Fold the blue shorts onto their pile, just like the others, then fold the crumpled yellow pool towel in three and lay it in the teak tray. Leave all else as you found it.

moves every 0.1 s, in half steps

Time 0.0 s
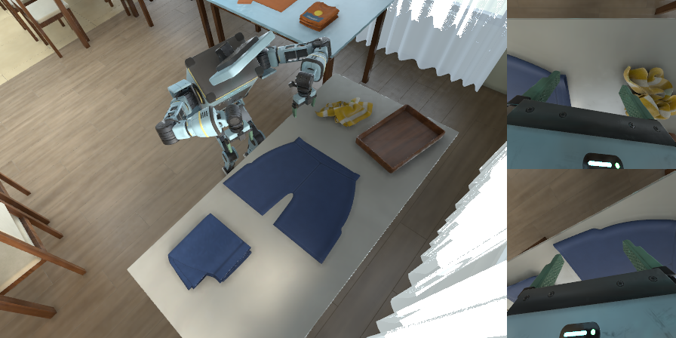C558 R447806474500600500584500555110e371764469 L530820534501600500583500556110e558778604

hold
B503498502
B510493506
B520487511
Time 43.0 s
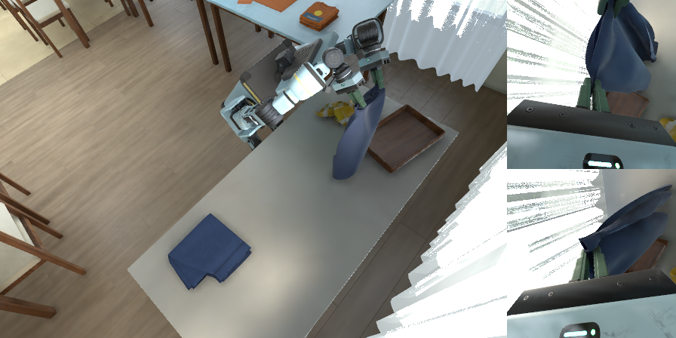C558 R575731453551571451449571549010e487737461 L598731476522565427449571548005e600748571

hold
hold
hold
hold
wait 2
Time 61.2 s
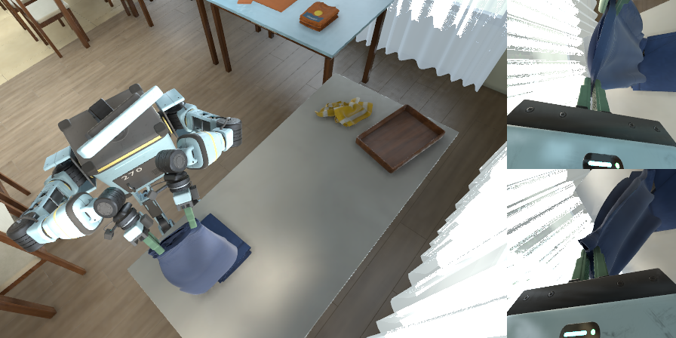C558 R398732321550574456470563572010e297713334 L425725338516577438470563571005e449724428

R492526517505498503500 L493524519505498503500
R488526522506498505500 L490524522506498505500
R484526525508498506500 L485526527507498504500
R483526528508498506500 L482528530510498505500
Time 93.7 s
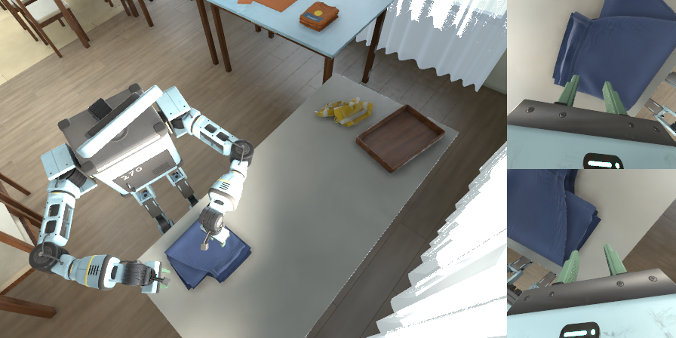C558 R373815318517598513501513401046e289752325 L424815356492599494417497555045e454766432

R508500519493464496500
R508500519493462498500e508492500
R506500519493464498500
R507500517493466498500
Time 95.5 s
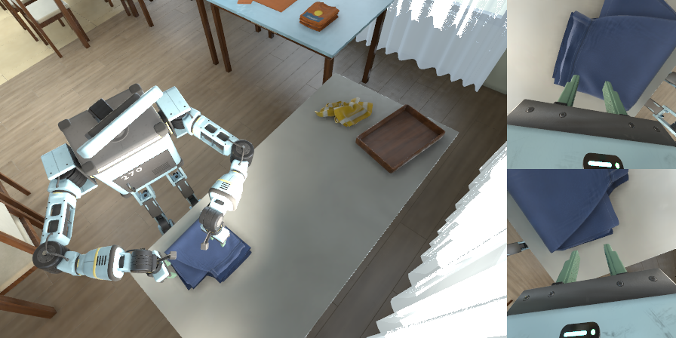C558 R376815327514599510555500417046e292751325 L424816357492599494417497555045e455767432

R499500502
hold
hold
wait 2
B500502500
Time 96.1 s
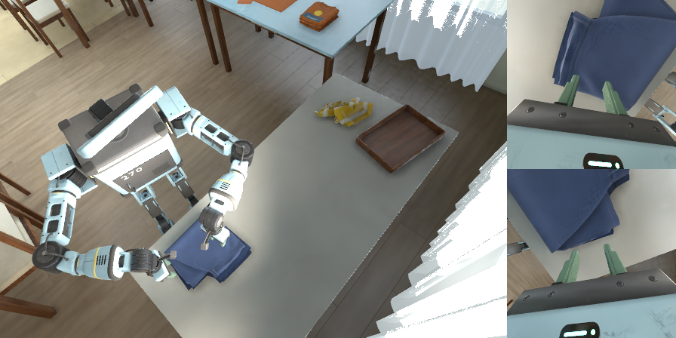C558 R376815327514599510555500417046e292751325 L424816357492599494417497555045e455767432

B500504500
B499505501
B499507501
B499509501
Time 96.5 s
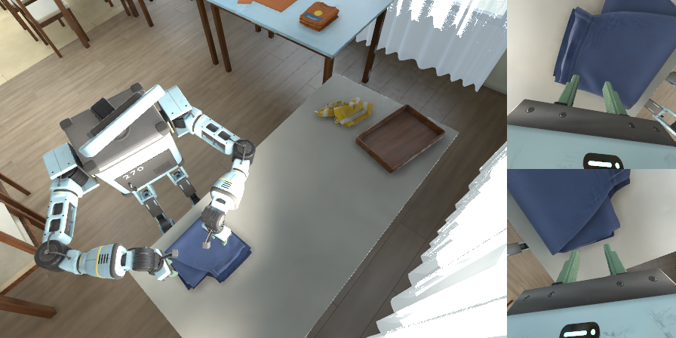C558 R378815329514599510556500417046e294751327 L426816358492599494417497555045e456767434

B500510501
B499511502
B499513502
L500500500 B499515502
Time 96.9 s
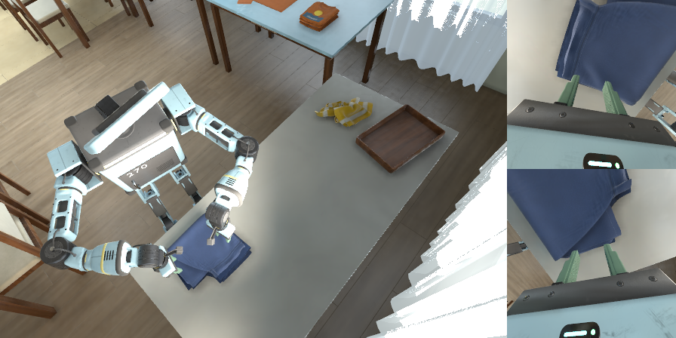C558 R382816332514599510556501417046e298751329 L431816361492599494416497555045e460767437

B499517502
B498518502
B498519502
B498521502
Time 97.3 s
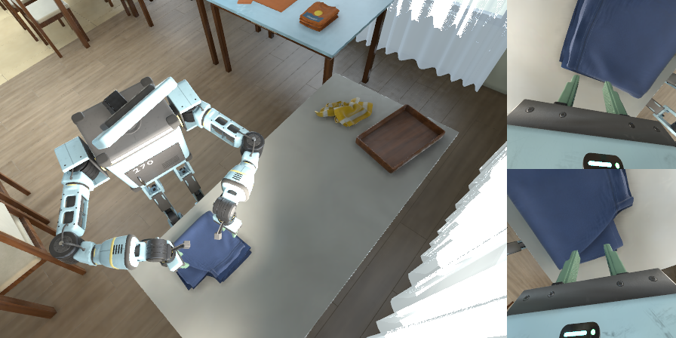C558 R389815337514599510556501417046e305751334 L437816367492599494416497554045e466767443

B499522503
B498524503
B498525503
B498526503
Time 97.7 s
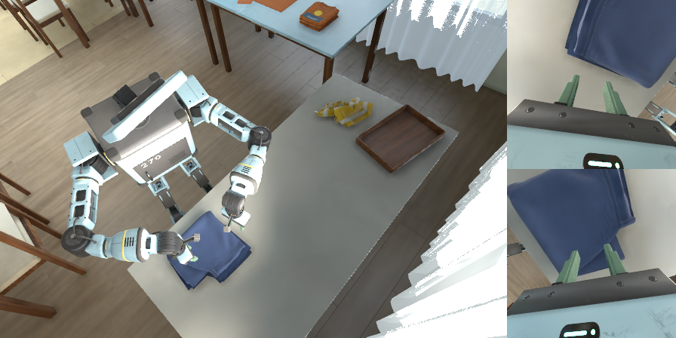C558 R398816344514599510557501418046e314751340 L446816374492599493416497554045e474767450

B498527503
B498529504
B497530504
B497531504
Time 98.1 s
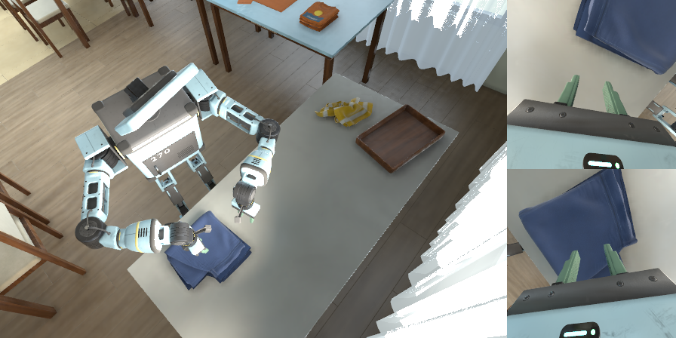C558 R407815351514599510558500418046e325751348 L455816382492599493415497553045e484767460

B497532504
B498533504
B498534504
B497535504
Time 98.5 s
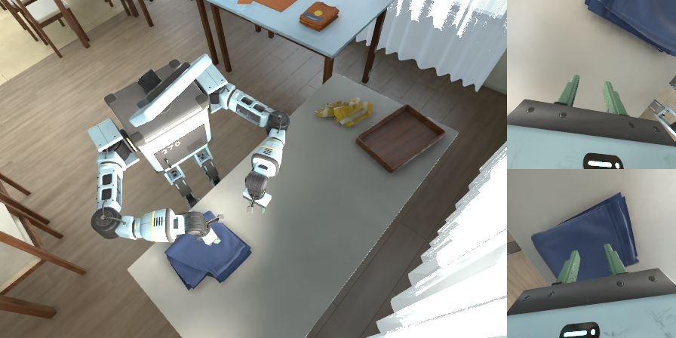C558 R420815361514599510559500419046e338751356 L467816392492599493414497552045e495767470

B497536504
B497537504
B497538505
B497538505
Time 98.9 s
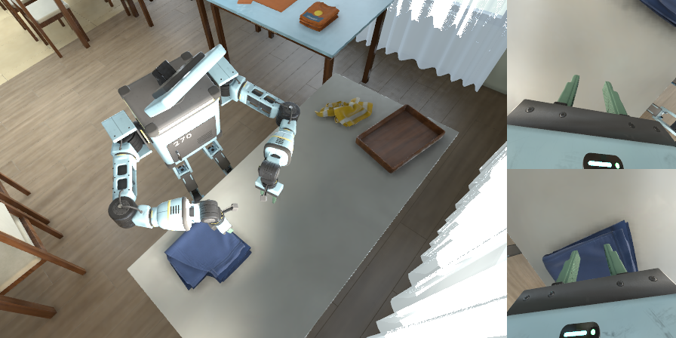C558 R435815373513599511560500420046e351751366 L482816405492599493414497550045e507767482

B497538505
B496539505
B496540505
B497540505
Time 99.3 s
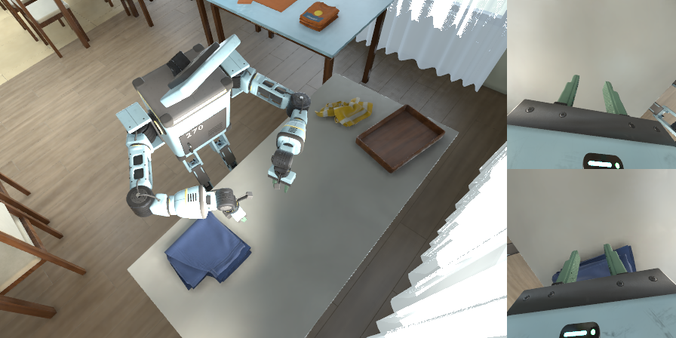C558 R449815385513599511561500421046e366751377 L495816418492599493413497549045e520767496

B497541505
B497541505
B497541505
B496541505
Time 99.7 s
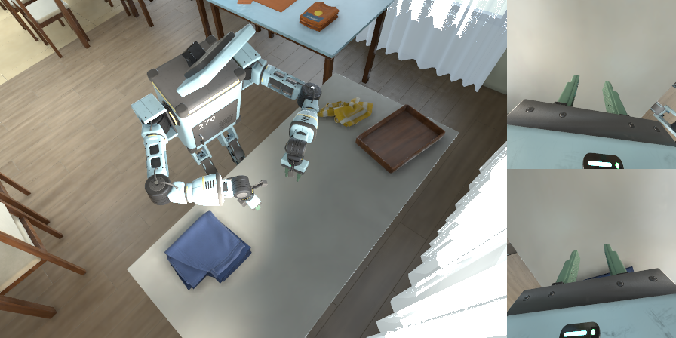C558 R462815396513599511562501422046e381751389 L508816430492599493412497548045e533767509

B496542505
B497542505
B497541505
B497541505
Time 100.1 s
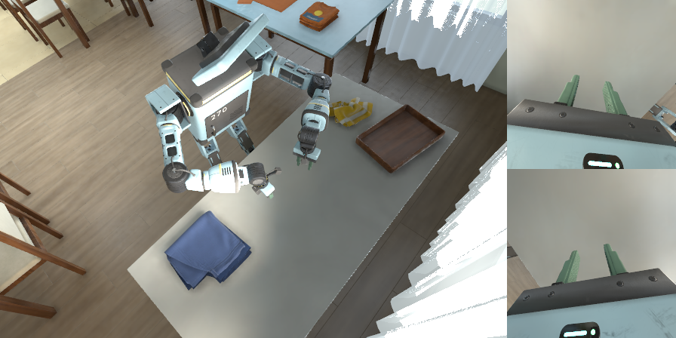C558 R479815411513599511564500423046e396751401 L524816445492599493412497546045e547767524

B496541505
B496541505
B497541505
B497541505
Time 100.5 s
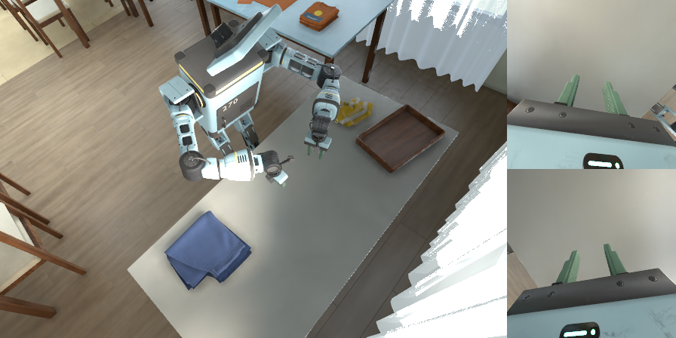C558 R492815423513599511565500424046e411751413 L536816458493599493411497545045e559767538

B497540505
B497540505
B497539504
B496538504
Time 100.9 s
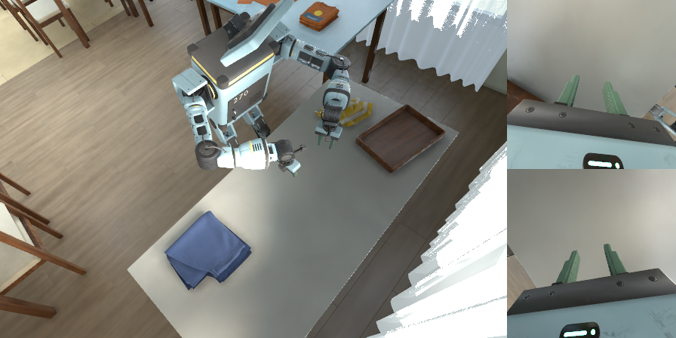C558 R508815438513599512566500425046e425751425 L552816473493599493410497544045e572767552

B496538505
B497537505
B497537504
B497536504
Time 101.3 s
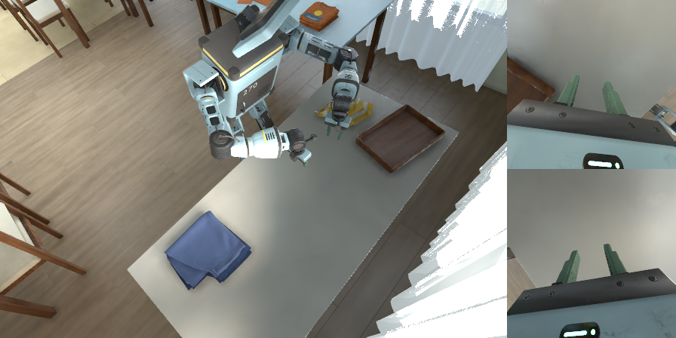C558 R520815450512599512567500426046e438751436 L564816486493599492410497543045e583767566

B497535504
B498533504
B498533504
B497532504
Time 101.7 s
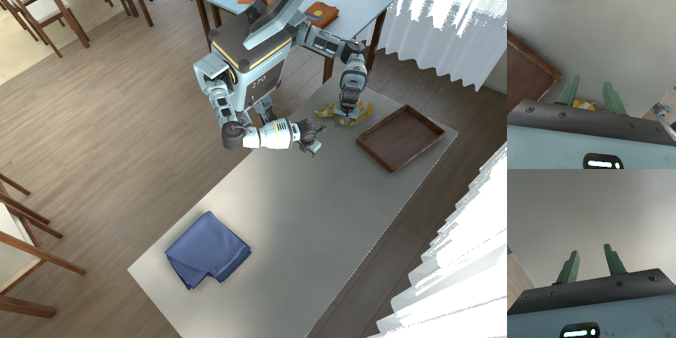C558 R530815461512599512568500426046e449751447 L574816497493599492409497542045e593767578

B497531504
B498529504
B498528504
R499502498 B498527503
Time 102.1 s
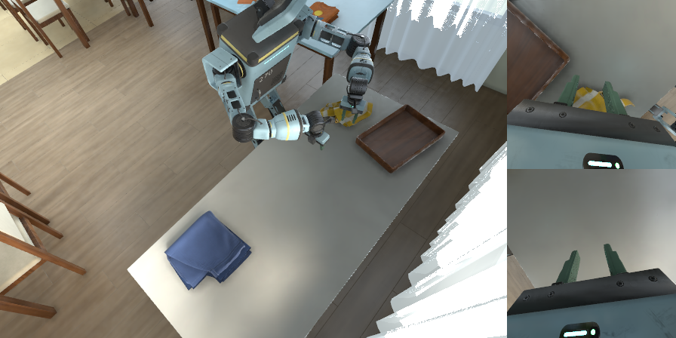C558 R541815471512599512569500427046e460751456 L584815508493599492409497541045e602767589

B498526503
B498525503
B498523503
B498521503
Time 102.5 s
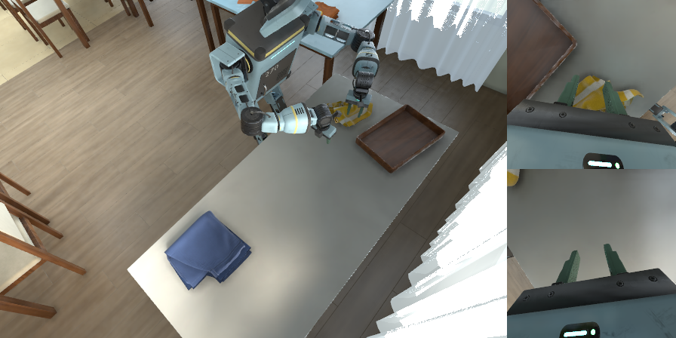C558 R550815481512599512569500428046e468751464 L593816518493599492408497540045e609767598

B498520502
B498519502
B499518502
B499516502
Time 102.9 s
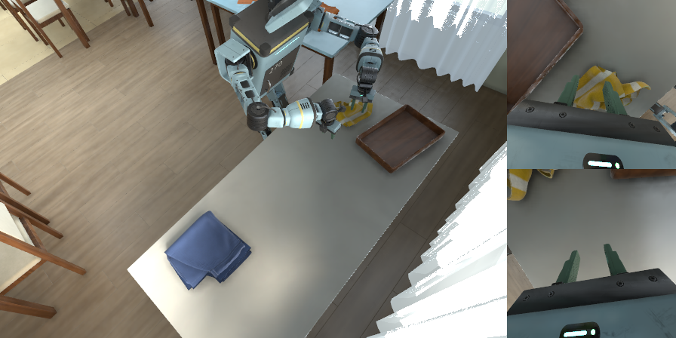C558 R556815488512599512570500428046e474751470 L599816525493599492408497539045e614767605

B499514502
B499513502
B499511501
B499510501
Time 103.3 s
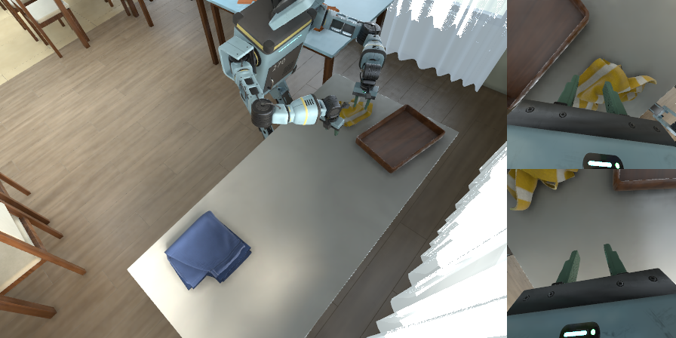C558 R561816492512599512570500429046e479751474 L603816530493599492408497539045e618767610

B499508501
B500507501
B500505501
hold
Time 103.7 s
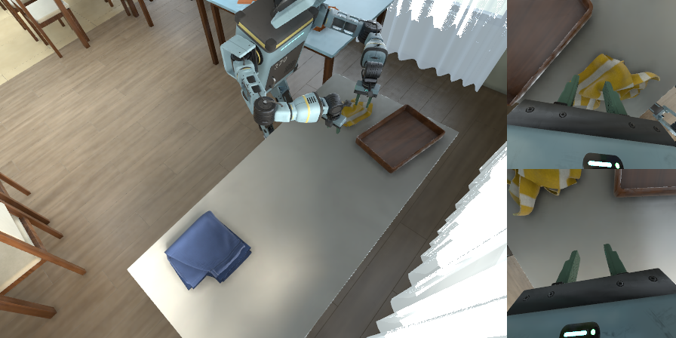C558 R563816495512599512570500429046e481751477 L605816533493599492408497538045e620767613

B500501500
hold
B499501500
B499502500
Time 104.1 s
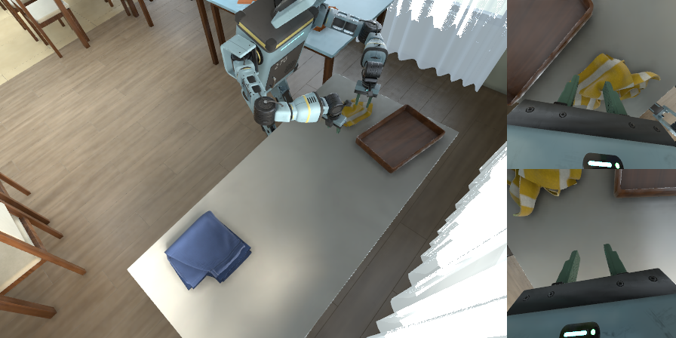C558 R563816495512599512570501429046e481751477 L605816533493599492408497538045e620767613

B500503500
B500504501
B500505501
B500506501
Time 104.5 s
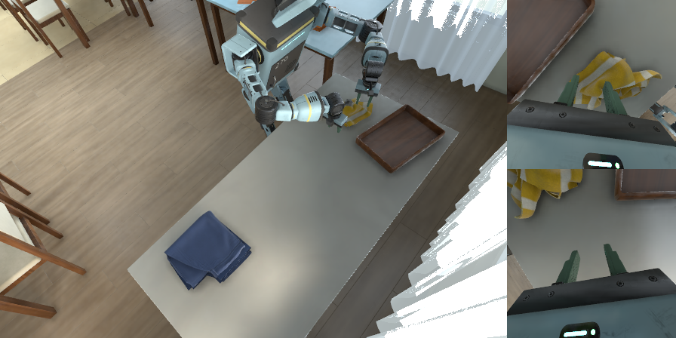C558 R565816496512599512570501429046e483751478 L606816534493599492408497538045e621767614

B499507500
B499507501
B499508501
B500508501
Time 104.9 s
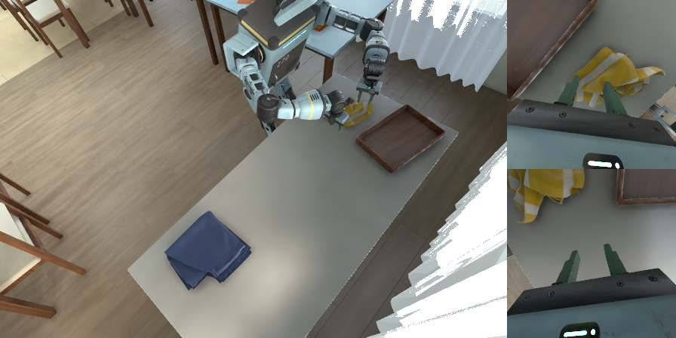C558 R567816499512599512571500429046e485751480 L609816537493599492408497538045e623767617

B500509501
B499510501
B499510501
B499510501
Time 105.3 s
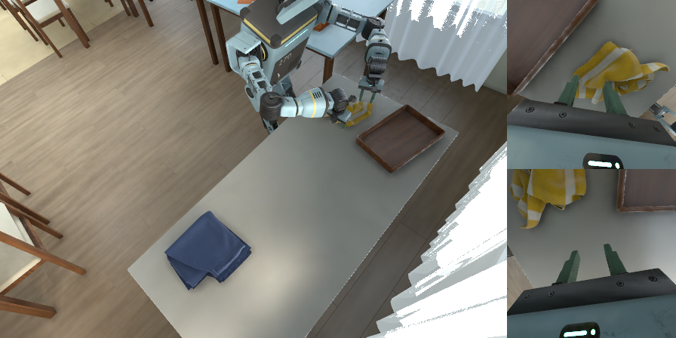C558 R570816502512599512571500429046e488751484 L612816540493599492407497538045e626767621

B499510502
B499511502
B499511501
B499511501
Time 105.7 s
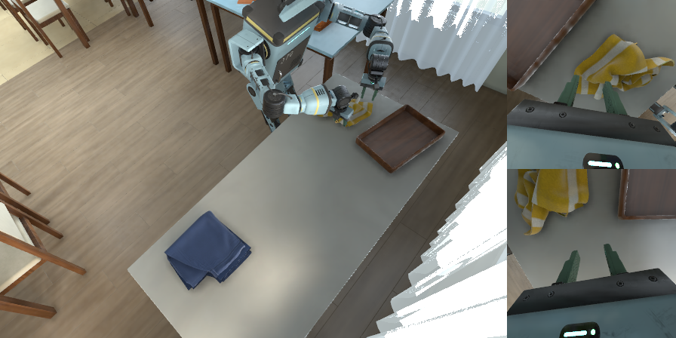C558 R573816506512599513571500430046e492751487 L615816544493599492407497537045e629767625

B499511501
B499511501
B499510501
B500510502
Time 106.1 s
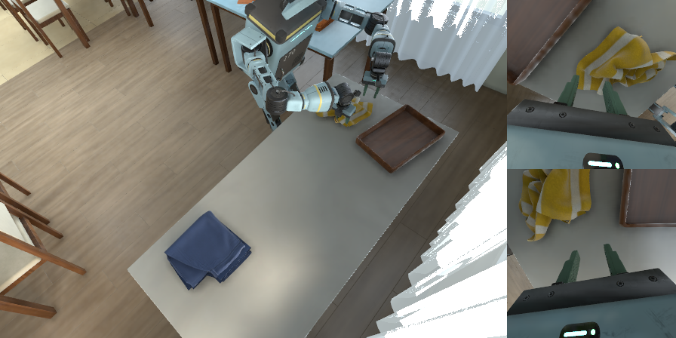C558 R577816510512599513571500430046e495751491 L618816548493599492407497537045e632767629

B500510502
B499509501
B499508501
B499508501
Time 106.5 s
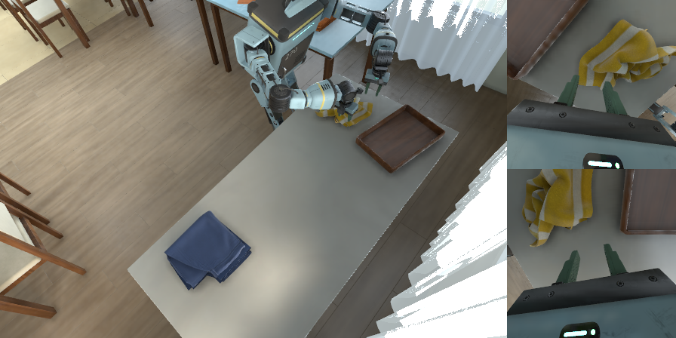C558 R579816513512599513572501430046e498751494 L621816551493599492407497537045e635767632

B499508501
B500507500
B500506500
B500505501
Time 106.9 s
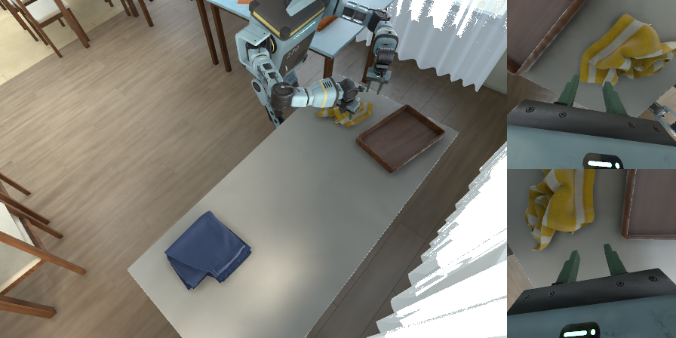C558 R582816516512599513572500430046e500751496 L623816554493599492407497536045e637767635

B499504501
B500503500
hold
B500501500
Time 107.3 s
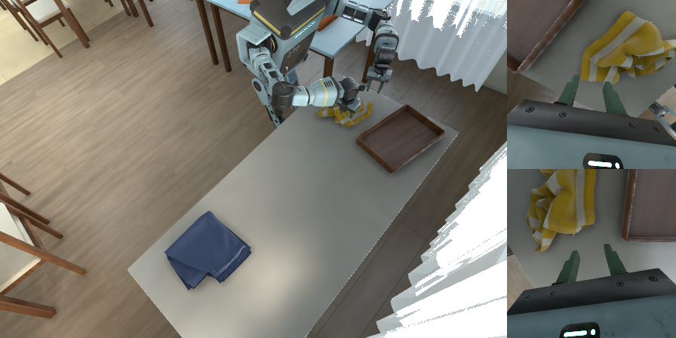C558 R583815517512599513572500430046e501751497 L624816556493599492407497536045e637767636

hold
hold
hold
hold
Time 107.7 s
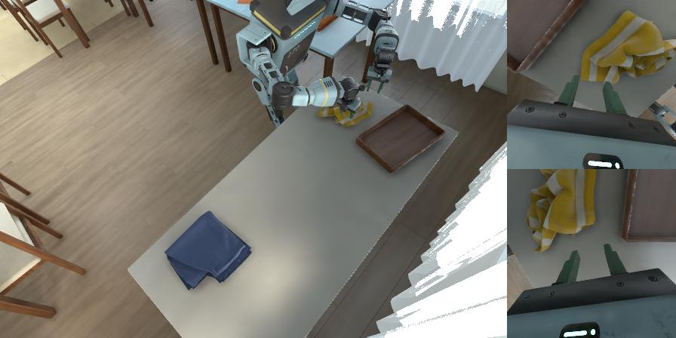C558 R583815517512599513572500430046e501751497 L624816556493599492407497536045e637767636

hold
hold
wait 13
R501502502 L500502500
R506508505 L503508503
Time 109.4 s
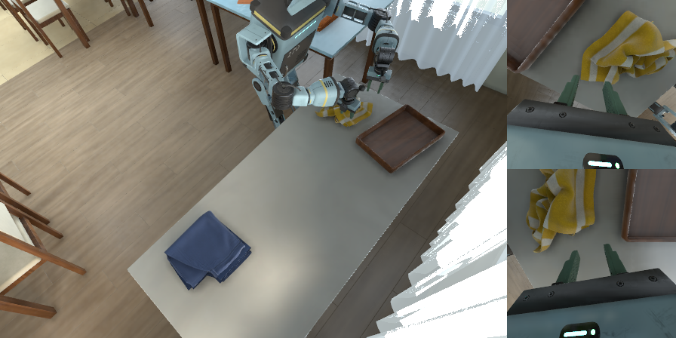C558 R583816517512599513572500430046e501751497 L624816556493599492407497536045e637767636

R514516511502502501500 L504516507501498502500
R521524515 L507524508499496502500
R524528518504504501497 L509528510499494502500
R526532519504504501500 L510532512499494502500
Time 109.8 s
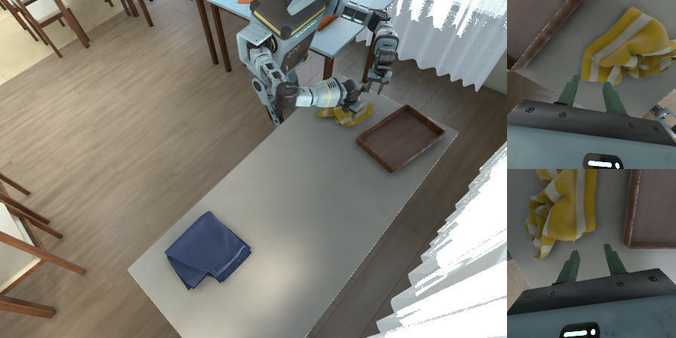C558 R587820520511598514571502429045e506754499 L625820557492599491406496534045e638769638

R530534523504504501500 L510534514499496502497
R530536523504504501500 L510536514499496502497
R528538523504504501500 L510538514499494502500
R525538520 L509538510499494502500
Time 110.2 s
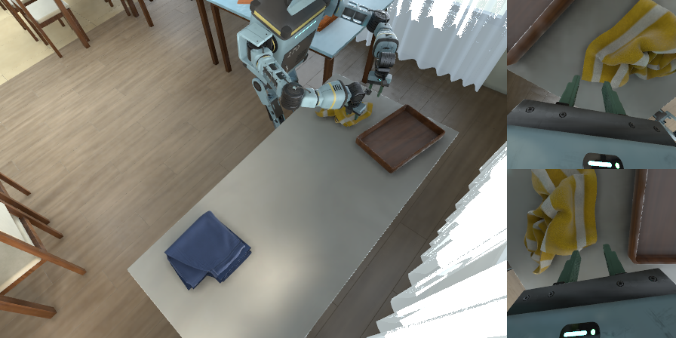C558 R593828524511598518568506427043e513759503 L628828560491599490405494530042e638773642

R523536516502502499500 L507536508499496502500
R518534513502502501500 L506534507
R512532511 L504532505498498501500
R507528508 L501528502
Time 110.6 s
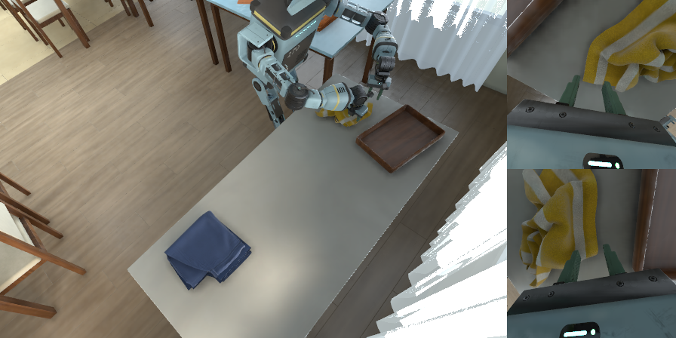C558 R597835527510598519568507427043e517764506 L629835562490599489404493529042e637776644

R503526503 L501528502
R501528504 L500528500
R501528502 L500528500
R503528503 L500528500
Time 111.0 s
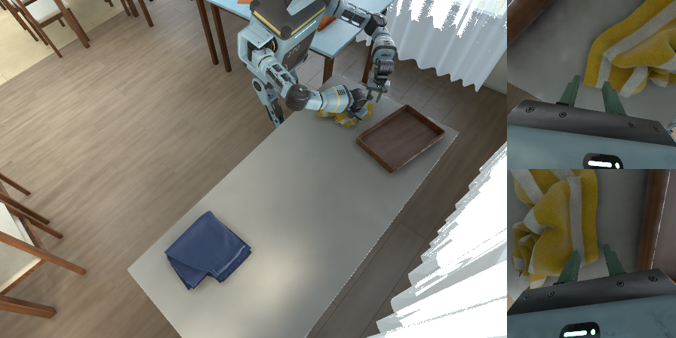C558 R597841528510598519568507427043e518767508 L629841562490599489404493528042e636779644

R501528504 L500528500
R501526502 L500526500
R500522500 L500522500
R501522502 L498520499
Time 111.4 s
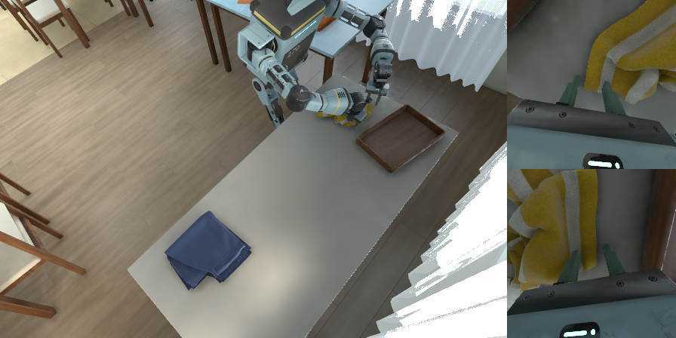C558 R598846528510598519568507427043e519770509 L629847562490599489404493528042e635781644

R501520504 L500520500
R501516502 L500516500
R498510501 L500512500
R498506501
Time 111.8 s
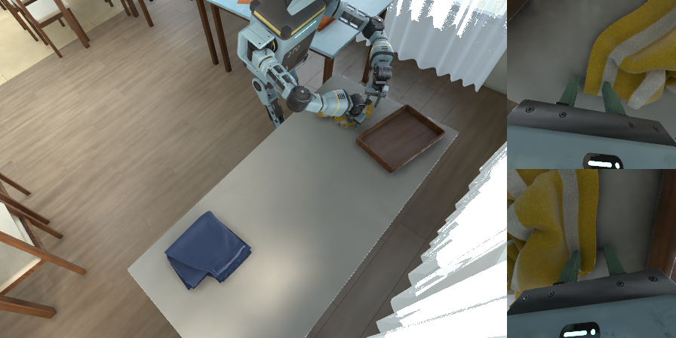C558 R598850529510598519568507427043e520772510 L629850562490599489404493528041e635783644

R500506500502502499500
hold
R500506500500500500500
hold
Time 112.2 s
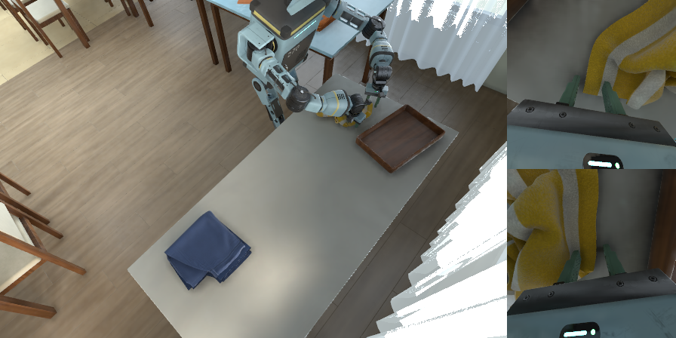C558 R598850529511598519567507426042e519772510 L629850562490599488404494528041e634783644

L500506500
R500508500 L500508500
R500510500500500500495 L500510500501500502495
R497510503502500501500 L496512501501500504500
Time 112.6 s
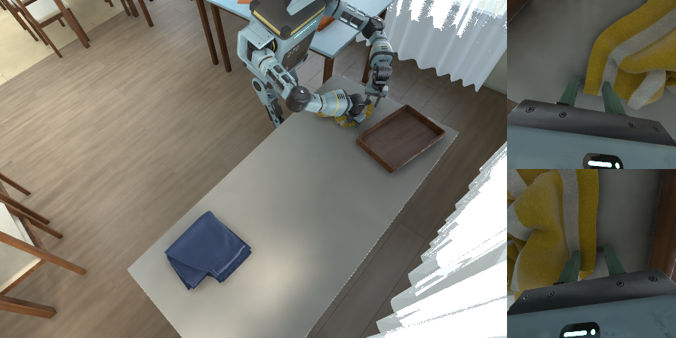C558 R598850529511598518567506426042e519772510 L629850562490599488404494528037e634783644

R495510506505500503495 L492510502502500506495
R492510509506500505495 L488512503502500508500
R491510511506500507500 L485512504502500508495
R487510514506500507495 L481512506502502508500
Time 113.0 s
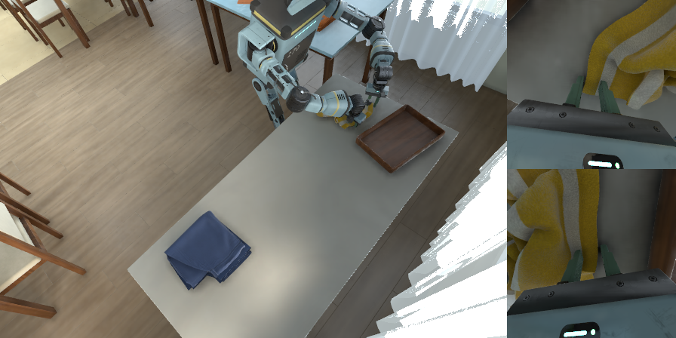C558 R598850529510597520567508426034e519772510 L629850562488599489404492528029e634783644

R486512517506498507500 L479512506503502510495
R486512517506498507495 L477512507
R484512517507500508500 L477512507505500509495
R485512519506500507495 L475512507
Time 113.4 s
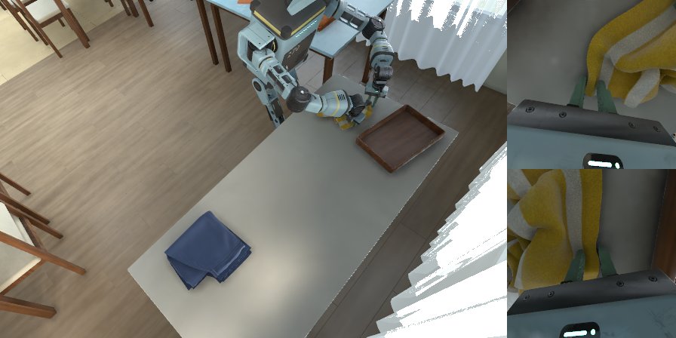C558 R597850530508597522567511426026e519773510 L628850562486598489405489528021e634783644

R483512520 L477512507502500508495
R486512517506498505495
L485512504502502506495
R493510510503500503495
